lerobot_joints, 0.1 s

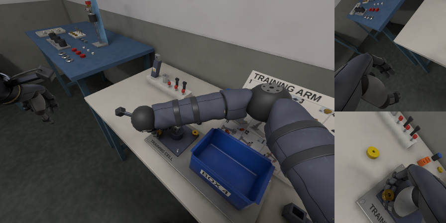R joints 89 4 -102 99 54 -95 117, 496 54 40, 0 0 -100, 94 -34 0, 18, tips 11 28 124, 25 60 125, 8 62 125, -10 41 57, -22 41 52. L joints 126 86 -106 131 70 -89 68, 430 379 203, 0 0 -100, -91 -42 0, 38, tips 15 -20 124, 24 -73 125, 6 -73 125, -10 -40 66, -22 -39 60. Torso joints 565. Base. Head 2 44. Camera 132 4 520, 71 3 -70, 4 -100 0
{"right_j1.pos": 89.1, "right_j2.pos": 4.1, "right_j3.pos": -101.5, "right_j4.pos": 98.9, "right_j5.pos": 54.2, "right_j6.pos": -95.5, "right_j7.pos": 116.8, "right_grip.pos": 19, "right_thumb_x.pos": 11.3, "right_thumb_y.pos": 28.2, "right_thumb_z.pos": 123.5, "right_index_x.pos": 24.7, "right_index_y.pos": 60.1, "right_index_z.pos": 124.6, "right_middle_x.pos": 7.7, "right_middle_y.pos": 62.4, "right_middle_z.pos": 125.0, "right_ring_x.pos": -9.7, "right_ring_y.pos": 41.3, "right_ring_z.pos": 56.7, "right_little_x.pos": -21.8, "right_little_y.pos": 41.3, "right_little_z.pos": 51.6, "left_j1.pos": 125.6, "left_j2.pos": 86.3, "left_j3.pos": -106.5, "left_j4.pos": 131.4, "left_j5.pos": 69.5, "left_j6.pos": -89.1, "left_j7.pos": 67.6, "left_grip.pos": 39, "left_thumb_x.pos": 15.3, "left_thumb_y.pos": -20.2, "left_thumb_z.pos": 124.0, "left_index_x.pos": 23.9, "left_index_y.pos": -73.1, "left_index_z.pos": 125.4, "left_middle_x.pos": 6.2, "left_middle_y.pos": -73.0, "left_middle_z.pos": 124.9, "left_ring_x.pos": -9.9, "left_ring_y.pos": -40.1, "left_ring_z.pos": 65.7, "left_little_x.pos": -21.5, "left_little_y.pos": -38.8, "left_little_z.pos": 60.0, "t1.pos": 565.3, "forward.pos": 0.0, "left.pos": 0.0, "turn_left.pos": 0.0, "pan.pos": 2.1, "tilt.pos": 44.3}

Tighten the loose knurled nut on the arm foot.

{"right_j1.pos": 88.4, "right_j2.pos": 2.7, "right_j3.pos": -100.7, "right_j4.pos": 97.0, "right_j5.pos": 55.4, "right_j6.pos": -98.8, "right_j7.pos": 120.5, "right_grip.pos": 4, "right_thumb_x.pos": 20.3, "right_thumb_y.pos": 60.2, "right_thumb_z.pos": 110.5, "right_index_x.pos": 21.4, "right_index_y.pos": 45.7, "right_index_z.pos": 118.9, "right_middle_x.pos": 5.8, "right_middle_y.pos": 46.7, "right_middle_z.pos": 117.7, "right_ring_x.pos": -10.7, "right_ring_y.pos": 42.3, "right_ring_z.pos": 55.7, "right_little_x.pos": -21.8, "right_little_y.pos": 42.3, "right_little_z.pos": 50.6, "left_j1.pos": 125.6, "left_j2.pos": 86.3, "left_j3.pos": -106.5, "left_j4.pos": 131.4, "left_j5.pos": 69.5, "left_j6.pos": -89.1, "left_j7.pos": 67.7, "left_grip.pos": 40, "left_thumb_x.pos": 15.2, "left_thumb_y.pos": -20.3, "left_thumb_z.pos": 124.0, "left_index_x.pos": 23.8, "left_index_y.pos": -72.4, "left_index_z.pos": 125.4, "left_middle_x.pos": 6.2, "left_middle_y.pos": -73.9, "left_middle_z.pos": 124.9, "left_ring_x.pos": -9.9, "left_ring_y.pos": -40.0, "left_ring_z.pos": 65.8, "left_little_x.pos": -21.1, "left_little_y.pos": -38.8, "left_little_z.pos": 59.5, "t1.pos": 565.5, "forward.pos": 0.0, "left.pos": 0.0, "turn_left.pos": 0.0, "pan.pos": 2.1, "tilt.pos": 44.3}
